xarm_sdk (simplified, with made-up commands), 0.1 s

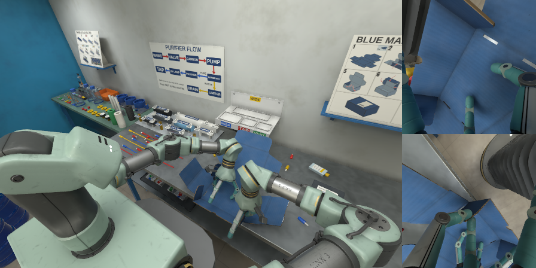R 412 -134 89, 0 1 -100, -40 92 1, 69, tips 0 -2 143, 98 56 127, -8 10 140. L 471 15 29, -49 -3 -87, 41 87 -26, 129, tips 0 53 143, 98 -56 127, -46 -25 145. Base. Camera 22 -254 784, 63 50 -59, 57 -82 -8
right.set_servo_cartesian([412.3, -134.2, 88.6, 179.7, 0.3, -156.3])
right.set_gripper_position(412)
right.move_thumb(0.0, -2.0, 143.2)
right.move_index(98.1, 56.5, 126.6)
right.move_middle(-7.5, 9.7, 139.9)
left.set_servo_cartesian([470.5, 15.5, 28.7, -163.6, -24.4, 147.8])
left.set_gripper_position(773)
left.move_thumb(0.0, 53.1, 143.2)
left.move_index(97.6, -56.4, 126.8)
left.move_middle(-45.9, -24.5, 144.5)
base.move(0.0, 0.0, 0.0)

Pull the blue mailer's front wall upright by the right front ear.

right.set_servo_cartesian([442.1, -117.1, 82.8, 180.1, 0.1, -156.2])
right.set_gripper_position(410)
right.move_thumb(0.0, 8.9, 136.2)
right.move_index(97.2, 56.1, 127.2)
right.move_middle(2.8, -3.9, 130.3)
left.set_servo_cartesian([469.6, 19.9, 16.0, -163.8, -25.6, 147.9])
left.set_gripper_position(850)
left.move_thumb(0.0, 66.3, 143.6)
left.move_index(97.8, -56.5, 126.6)
left.move_middle(-63.3, -25.1, 144.3)
base.move(-0.1, 0.0, 0.0)
